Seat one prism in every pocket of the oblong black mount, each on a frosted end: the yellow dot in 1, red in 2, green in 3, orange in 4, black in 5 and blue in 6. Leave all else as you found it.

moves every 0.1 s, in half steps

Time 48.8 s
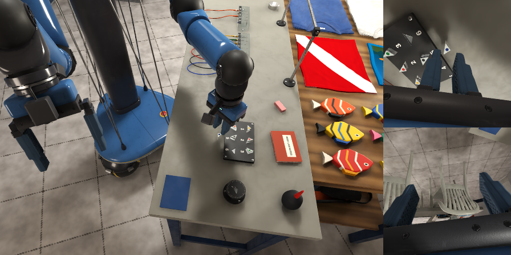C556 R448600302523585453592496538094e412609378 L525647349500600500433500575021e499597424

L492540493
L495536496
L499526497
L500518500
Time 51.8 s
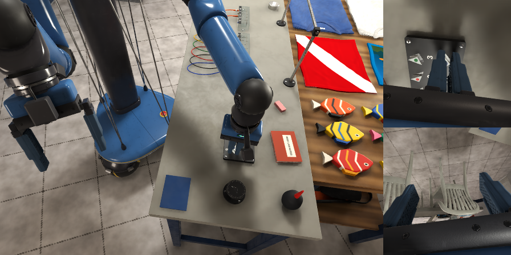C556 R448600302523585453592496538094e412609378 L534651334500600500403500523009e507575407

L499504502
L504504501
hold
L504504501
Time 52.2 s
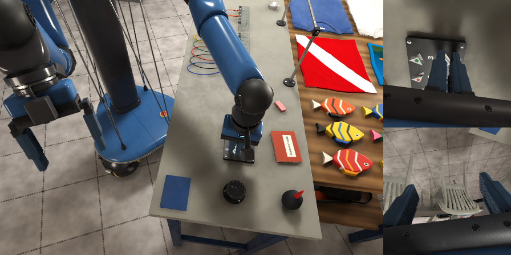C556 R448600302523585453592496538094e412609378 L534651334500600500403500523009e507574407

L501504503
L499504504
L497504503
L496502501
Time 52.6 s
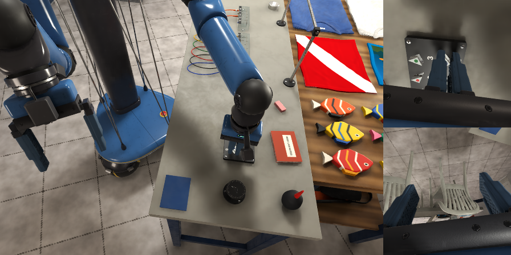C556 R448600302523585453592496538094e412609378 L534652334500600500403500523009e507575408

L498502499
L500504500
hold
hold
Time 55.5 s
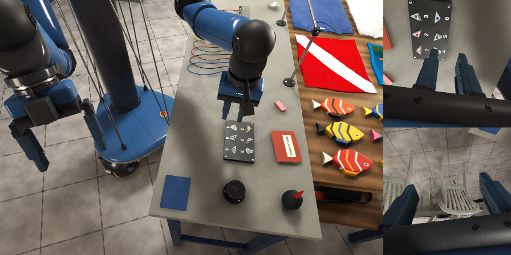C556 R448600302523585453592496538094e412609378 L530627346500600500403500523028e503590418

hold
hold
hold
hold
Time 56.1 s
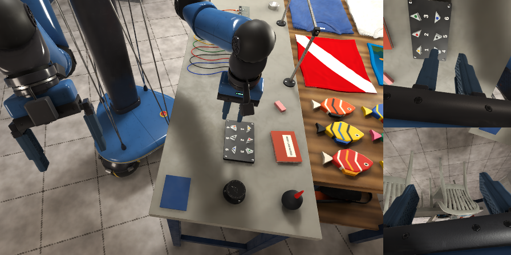C556 R448600302523585453592496538094e412609378 L530627346500600500403500523028e503590418

done
